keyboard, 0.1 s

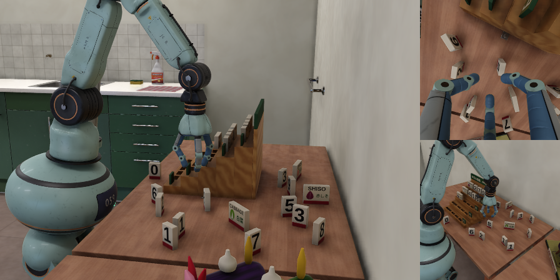R -41 369 1218, 0 100 2, 95 1 -30, 45, tips 0 -30 147, 26 16 146, -26 15 147. Base. Camera 1333, 0 24 97, 100 0 0

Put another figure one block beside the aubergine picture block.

> a4 f6 s22 e1
